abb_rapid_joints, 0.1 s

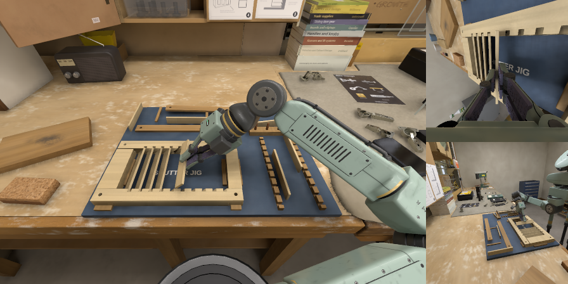R joints 81 89 -67 130 133 -73 -129, 549 67 77, -1 71 -71, 0 -71 -71, 5. Torso joints 602. Base. Head 0 44. Camera 238 0 435, 72 0 -69, 0 -100 0
MoveAbsJ [81.1,89.4,-66.5,130.3,133.1,-72.6,-128.8], vmax, fine, tool0;
g_MoveTo 5.1;
Set_torso [601.7];
Set_base [0.0,0.0,0.0];
Set_head [0.1,44.0];

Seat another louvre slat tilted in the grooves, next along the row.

MoveAbsJ [80.5,89.2,-67.2,130.7,132.2,-71.8,-128.3], vmax, fine, tool0;
g_MoveTo 0.0;
Set_head [0.1,43.9];
